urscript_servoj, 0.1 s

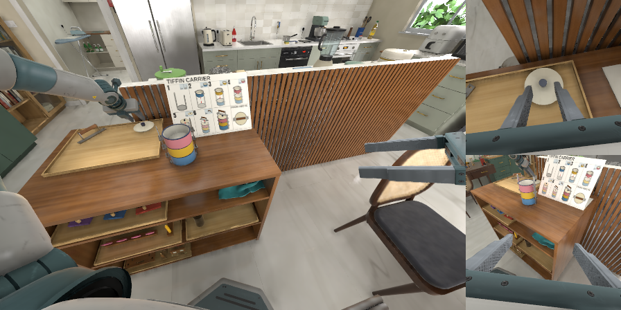R joints 37 50 8 132 -73 92 5, 465 -238 253, 31 78 -54, 88 -46 -16, 128. L joints -47 127 10 82 -92 25 55, 727 676 87, 57 27 -78, 43 -90 0, 46. Torso joints 647. Base. Camera 135 20 516, 70 16 -69, 23 -97 0
servoj([0.6534, 0.8673, 0.1376, 2.3011, -1.2795, 1.5983, 0.0910]) # right
rq_move(0) # right
servoj([-0.8147, 2.2208, 0.1804, 1.4247, -1.5970, 0.4351, 0.9659]) # left
rq_move(164) # left
set_torso([0.647])
set_base([0.000, 0.000, 0.0000])

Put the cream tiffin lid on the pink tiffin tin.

servoj([-0.8199, 2.2228, 0.1797, 1.4186, -1.6026, 0.4311, 0.9753]) # left
